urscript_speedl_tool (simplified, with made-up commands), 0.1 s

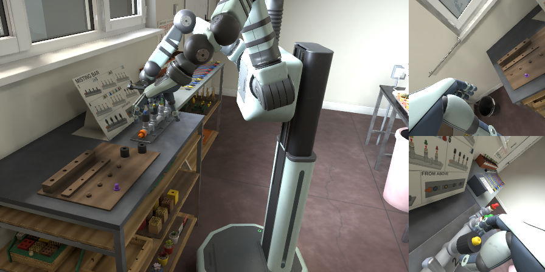R -211 548 1434, 1 100 0, 18 0 98, 44, tips 12 12 104, 20 68 105, 5 68 105, -9 34 54. L -103 318 764, 0 100 0, 100 0 6, 81, tips 13 10 103, 18 -89 104, 3 -89 105, -11 -90 102. Base. Camera 662, 2 43 90, 100 -5 0

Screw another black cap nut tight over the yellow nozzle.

right: speedl(in_tool([-0.001, -0.005, 0.000, 0.01, 0.06, -2.00]), a=5)
right: rq_move(117)
right: set_thumb([0.000, 0.000, 0.000])
right: set_index([0.000, 0.000, 0.000])
right: set_middle([0.000, 0.000, 0.000])
right: set_ring([0.000, 0.000, 0.000])
left: speedl(in_tool([0.000, 0.000, 0.000, 0.00, 0.00, 0.00]), a=5)
left: rq_move(0)
left: set_thumb([0.000, 0.000, 0.000])
left: set_index([0.000, 0.000, 0.000])
left: set_middle([0.000, 0.000, 0.000])
left: set_ring([0.000, 0.000, 0.000])
set_base([0.000, 0.000, 0.00])
